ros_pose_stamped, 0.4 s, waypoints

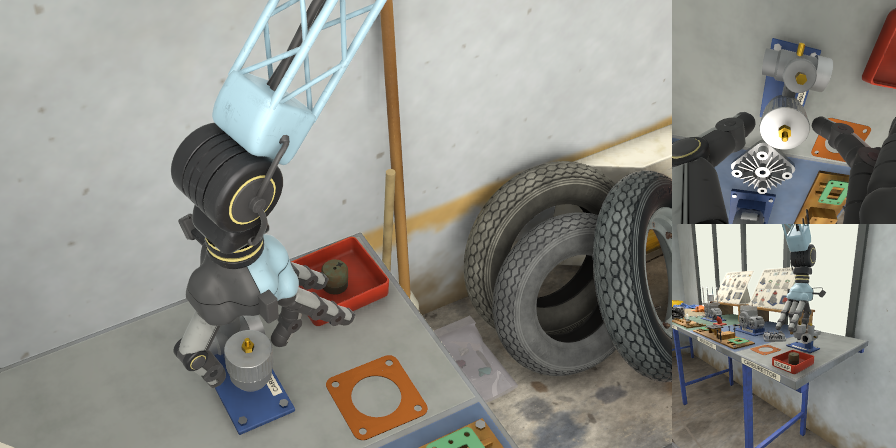R 771 -152 96, -1 0 -100, -90 -43 1, 66, tips 0 -46 175, 30 123 158, 0 44 178, -30 118 163. Camera 803 567 1045, -13 -68 -72, -98 19 -1
pose: {position: {x: 0.7713, y: -0.1524, z: 0.0964}, orientation: {x: 0.847, y: -0.532, z: -0.002, w: 0.003}}
gripper: {position: 0.0664}
thumb: {thumb_x: 0.0000, thumb_y: -0.0461, thumb_z: 0.1752}
index: {index_x: 0.0303, index_y: 0.1231, index_z: 0.1585}
middle: {middle_x: 0.0000, middle_y: 0.0437, middle_z: 0.1777}
ring: {ring_x: -0.0303, ring_y: 0.1177, ring_z: 0.1631}

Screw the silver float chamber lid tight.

pose: {position: {x: 0.7707, y: -0.1517, z: 0.0965}, orientation: {x: 0.982, y: -0.191, z: 0.000, w: 0.000}}
gripper: {position: 0.0518}
thumb: {thumb_x: 0.0000, thumb_y: -0.0375, thumb_z: 0.1755}
index: {index_x: 0.0303, index_y: 0.1245, index_z: 0.1572}
middle: {middle_x: 0.0000, middle_y: 0.0350, middle_z: 0.1778}
ring: {ring_x: -0.0303, ring_y: 0.1235, ring_z: 0.1578}
